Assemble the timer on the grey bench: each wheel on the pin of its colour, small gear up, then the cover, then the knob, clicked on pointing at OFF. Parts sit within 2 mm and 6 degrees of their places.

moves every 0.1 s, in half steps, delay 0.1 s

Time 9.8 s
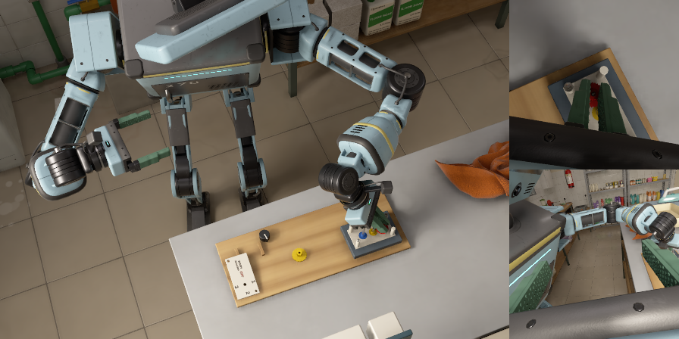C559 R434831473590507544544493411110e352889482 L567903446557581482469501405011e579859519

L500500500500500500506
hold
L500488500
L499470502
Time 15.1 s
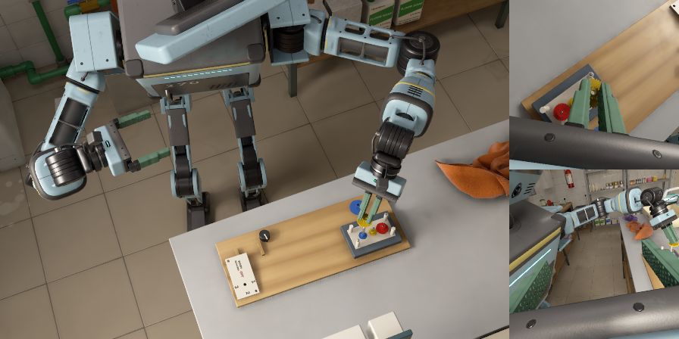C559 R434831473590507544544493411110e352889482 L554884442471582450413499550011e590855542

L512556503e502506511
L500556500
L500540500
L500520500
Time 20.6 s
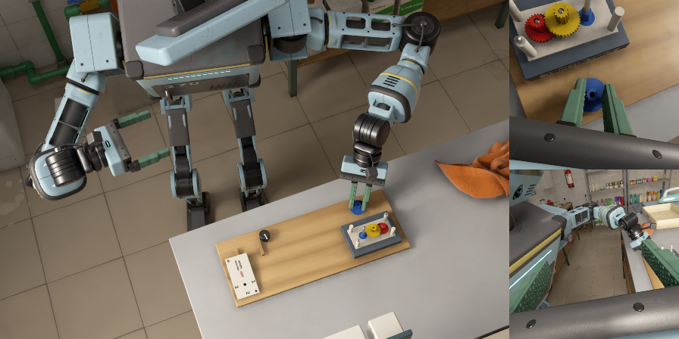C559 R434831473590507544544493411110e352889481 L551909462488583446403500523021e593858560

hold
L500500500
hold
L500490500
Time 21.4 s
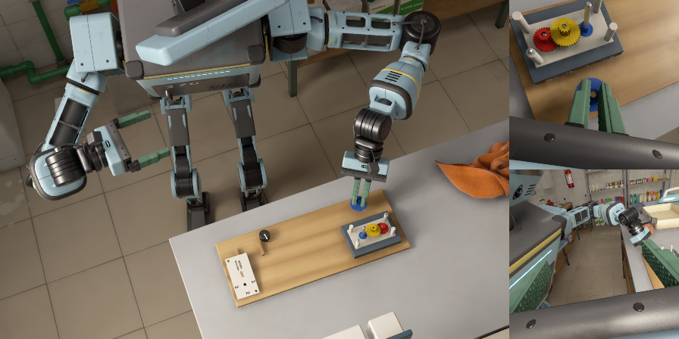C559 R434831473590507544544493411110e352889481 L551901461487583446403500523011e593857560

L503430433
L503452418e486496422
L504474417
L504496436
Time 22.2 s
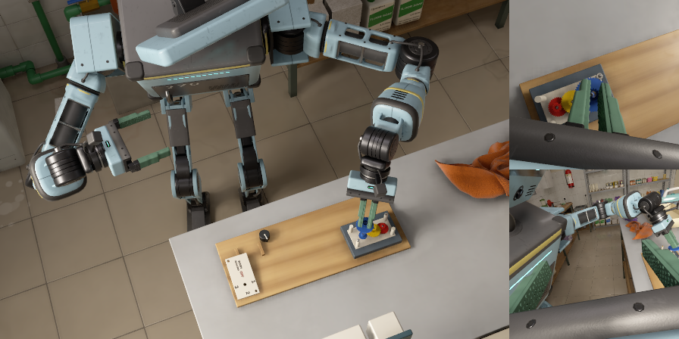C559 R434831473590507544544493411110e352889481 L553890440488583446402500522011e589858539

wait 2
L500502500
L500506500499500502500
L500510500
L500512500
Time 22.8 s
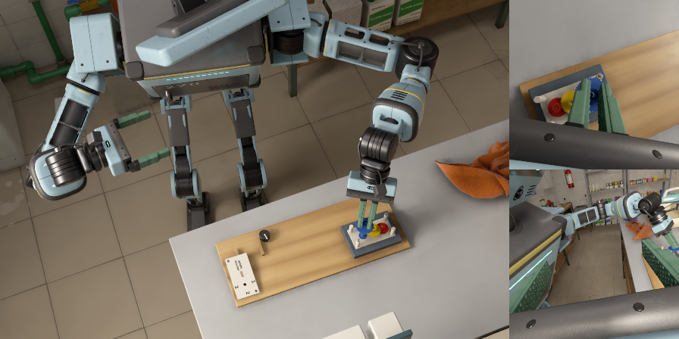C559 R434831473590507544544493411110e352889481 L552890440488583446402500522011e589858539

L500512500
L500512500
L500514500
L501514498
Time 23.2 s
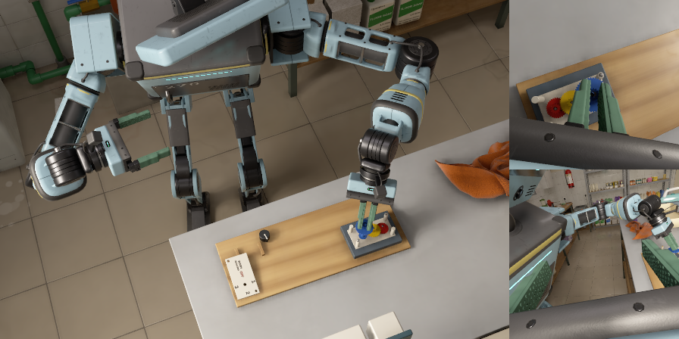C559 R434831473590507544544493411110e352889481 L553892440488583445402500522011e589859539

L500510500
L500512500
L500512500
L500510500
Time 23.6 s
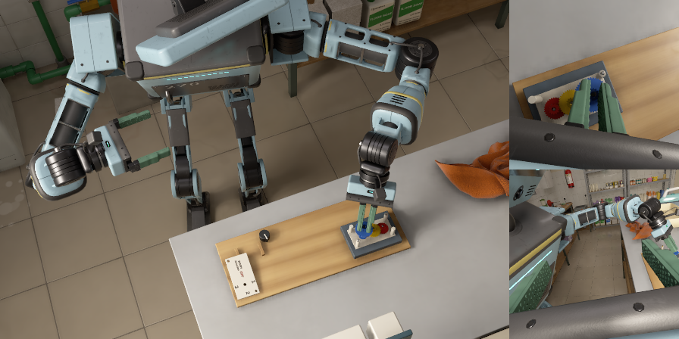C559 R434831473590507544544493411110e352889481 L553895440488583446402500522011e589859540

L500510500
L500512500
L500512500
L500512500
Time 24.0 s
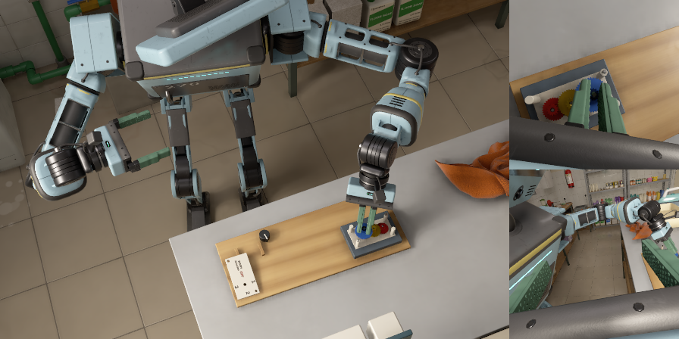C559 R434831473590507544544493411110e352889481 L553898440488583445402500522011e589860540

L498512499
L498512499
L500510500
L500508500
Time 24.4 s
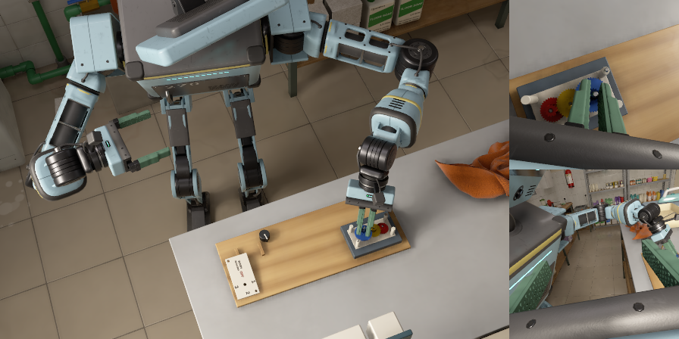C559 R434831473590507544544493411110e352889481 L553900440488583446402500522011e589861540

L500506500500500500500
hold
hold
L500500500500500500500
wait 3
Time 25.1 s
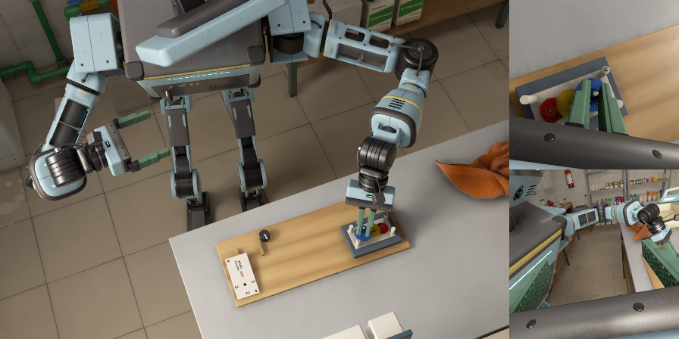C559 R434831473590507544544493411110e352889481 L553901440488582445402500522011e589861540

L501500498500500500510
L501500498500500500506
L500500500
hold
L500498500
L498482499
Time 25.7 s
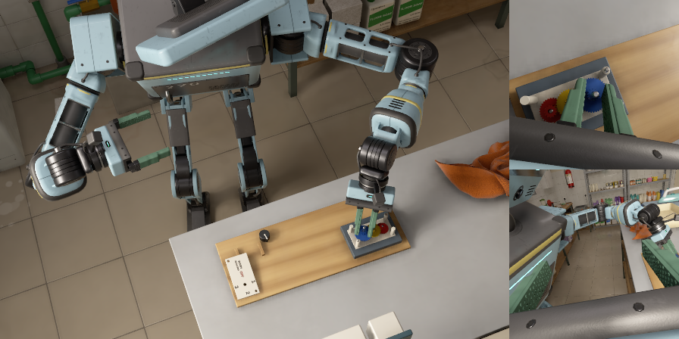C559 R434831473590507544544493411110e352889481 L553901440488582445402500522021e589861540

L492464497500498500540
L465450491500492500540
L438448486500486500540
L415460480501482498531
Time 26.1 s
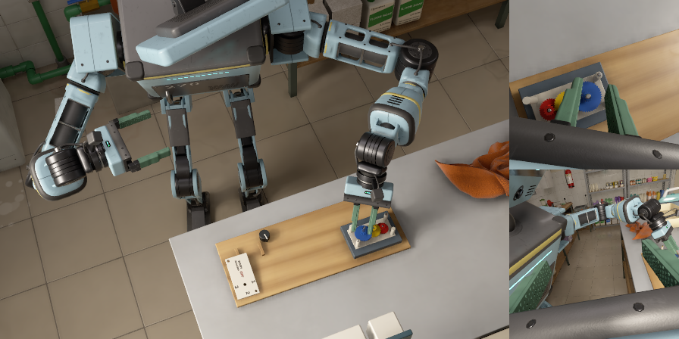C559 R434831473590507544544493411110e352889481 L549894439489582444402500519036e588860538

L402478479503480499500
L395490477503478499500e453492414
L395498477503478499500e444490413
L395506477503480499500e434496414
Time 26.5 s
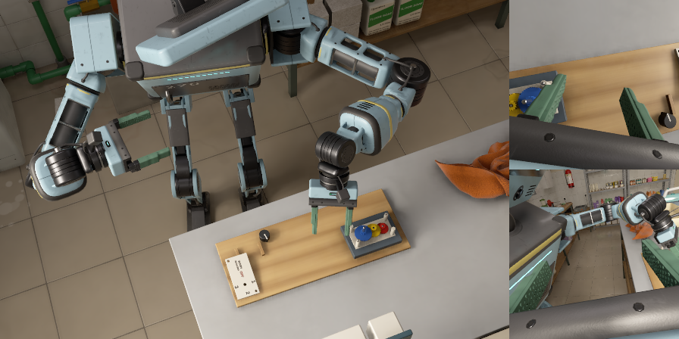C559 R434831473590507544544493411110e352889481 L529888434498583445400500504067e580858521

L397512476502480501500e424500415
L399516475502478501500
L398518477503478499500
L398520474500480500500
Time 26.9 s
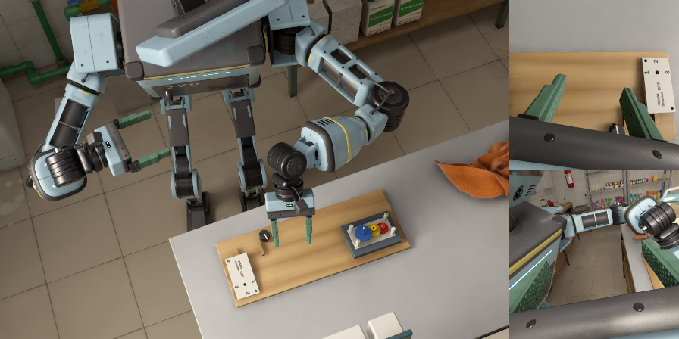C559 R434831473590507544544493411110e352889481 L506890429507584447401500488067e564858502

L400526473502480501500
L408532473502482501500
L418534473500484500500
L446532477500490500500
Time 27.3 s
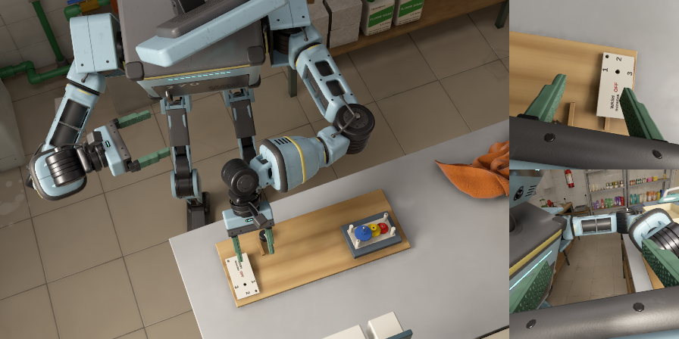C559 R434831473590507544544493411110e352889481 L485896423514585449404500473067e542860489

L472526484500496500500
L493512493
hold
L501500498
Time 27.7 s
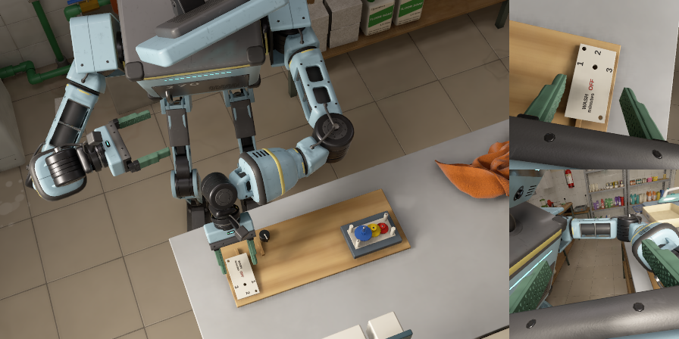C559 R434831473590507544544493411110e352889481 L477901419517585450405500468067e532862485

hold
L501504498
L504518493502500501500
L507534486
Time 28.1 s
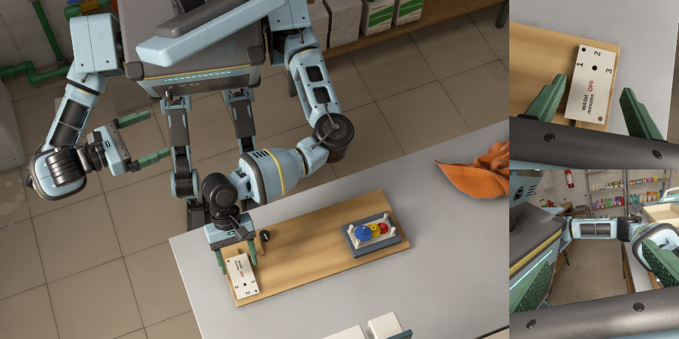C559 R434831473590507544544493411110e352889481 L477901419517585450405500468067e533863485

L506536483502500501500
L504528486
L503514492
L501506498
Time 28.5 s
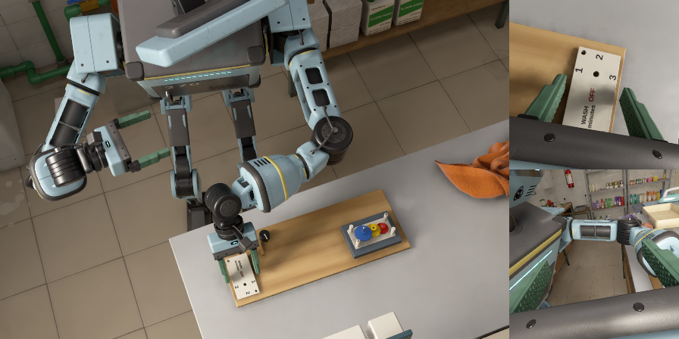C559 R434831473590507544544493411110e352889481 L478908415516586451405500468067e532866486

hold
hold
L500500500500500500479
hold
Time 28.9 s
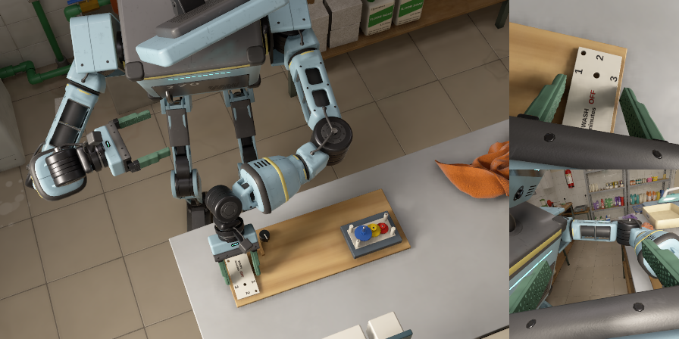C559 R434831473590507544544493411110e352889481 L478909415516586451405500468067e532866486

hold
hold
L500496500
L502482501
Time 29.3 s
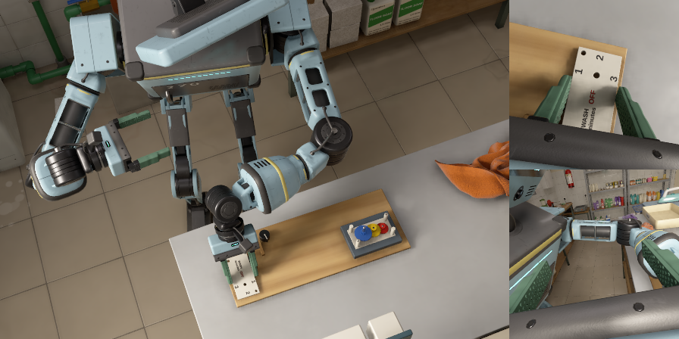C559 R434831473590507544544493411110e352889481 L478909415516586451405500468055e532866486

L506464502500504500500e510472499
L523452508500516500500e538468508
L542448513500528500500
L553456518498534499500
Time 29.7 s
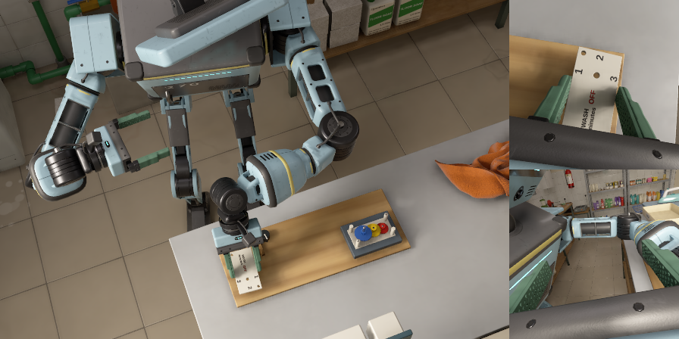C559 R433831473590507544544493411110e352889481 L482901417512586450403500476055e536862486

L559464519498536499500
L561472520497538501500
L562476522499538502500
L562478522499536502500
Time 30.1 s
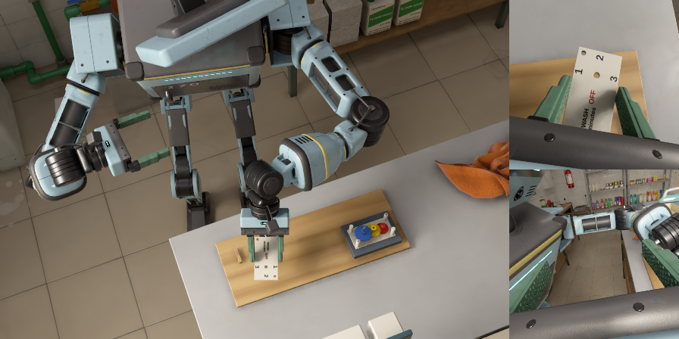C559 R434831473590507544544493411110e352889481 L495893421498585447400500504055e554859495

L563480520497536501500
L565482521497538501500
L564486523500538500500
L567486522500536500500
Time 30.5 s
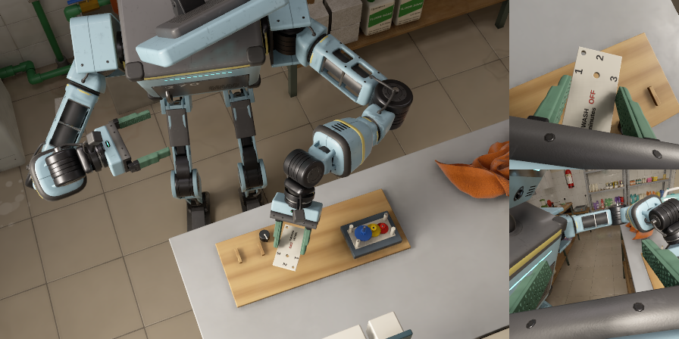C559 R434831473590507544544493411110e352889481 L509889426482584448405500532055e569859507

L567486522497536501500
L566490524497538501500
L566492524499538502500
L568492523499538502500
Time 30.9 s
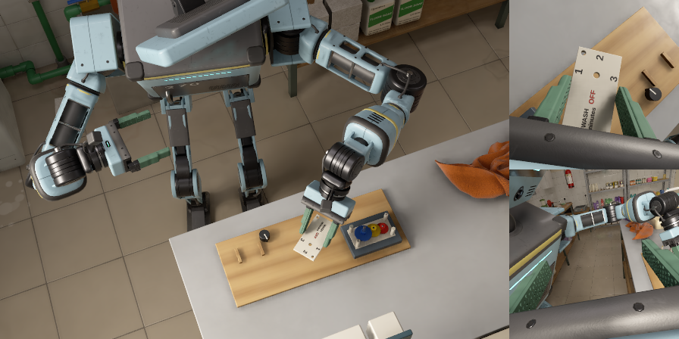C559 R434831473590507544544493411110e352889481 L523886432468583454418500558055e579860518

L567494522499536502500e520496535
L568496523499538502500
L568498523497538501500
L567502525497538501500
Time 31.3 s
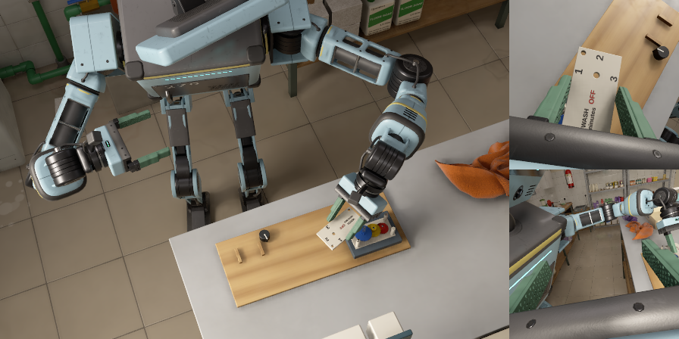C559 R434831473590507544544493411110e352889481 L538885437455582465438499578055e584860527

L567504525500536500500
L567510522500534500500
L562518522499530502500
L541526515500518500500
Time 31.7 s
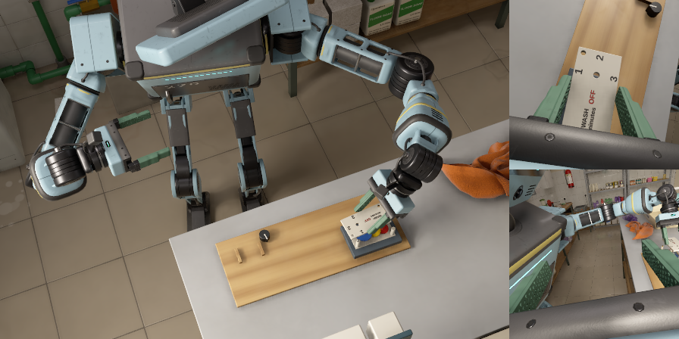C559 R434831473590507544544493411110e352889481 L553886442446581477461500592055e585861529

L517528506
L502518501
L500506500
hold
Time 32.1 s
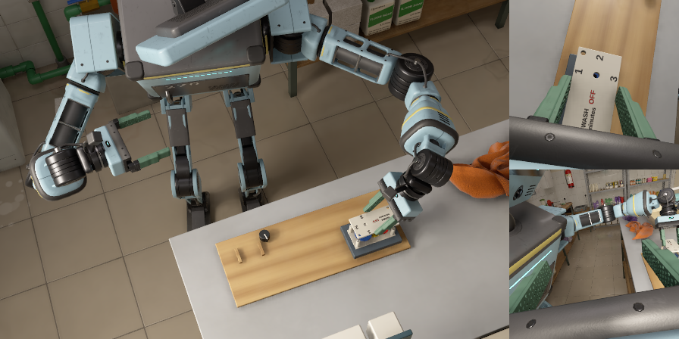C559 R434831473590507544544493411110e352889481 L557891444445581480466500594055e585862529

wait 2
L498504499499502502500
L498508499
L499510497
L500510500
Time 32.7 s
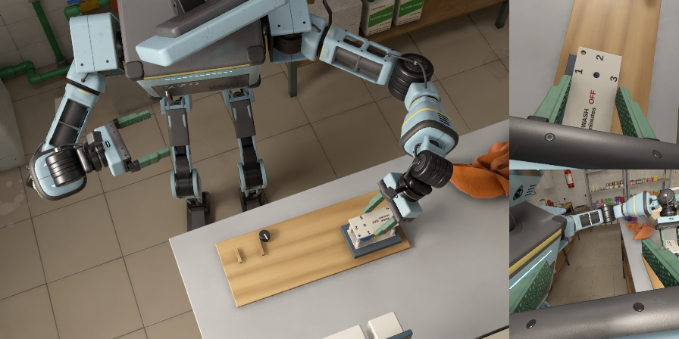C559 R434831473590507544544493411110e352889481 L557892444444581480466500594055e585863530

L500510500
L500510500
L500512500
L500512500
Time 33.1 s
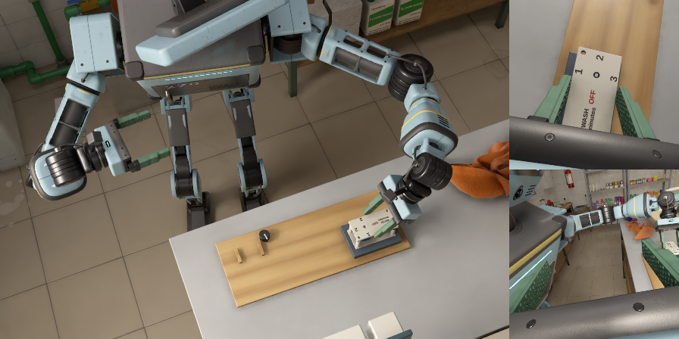C559 R434831473590507544544493411110e352889481 L557894443444581480466500594055e585864530

L500510500
L500510500
L500510500
L500510500
